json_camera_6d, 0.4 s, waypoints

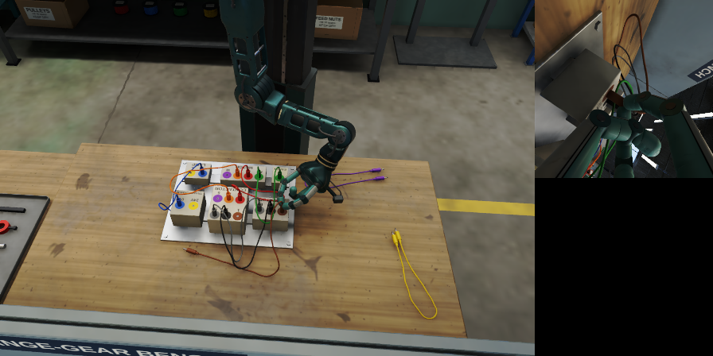R 47 72 1146, -73 67 -17, -24 -48 -85, 15, tips 0 29 105, 7 4 148, -8 5 149. Base. Camera 1866, 0 -63 -77
{"arm": {"position": [0.047, 0.072, 1.146], "rotation": [0.645, 0.573, -0.506, -0.241, -0.475, -0.846], "gripper": 0.015, "thumb": [0.000, 0.029, 0.105], "index": [0.007, 0.004, 0.148], "middle": [-0.008, 0.005, 0.149]}, "base": [0.000, 0.000, 0.000]}

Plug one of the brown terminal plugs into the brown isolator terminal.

{"arm": {"position": [0.046, 0.072, 1.145], "rotation": [0.647, 0.577, -0.499, -0.245, -0.462, -0.852], "gripper": 0.016, "thumb": [0.000, 0.029, 0.105], "index": [-0.008, -0.005, 0.137], "middle": [0.008, -0.005, 0.137]}, "base": [0.000, 0.000, 0.000]}
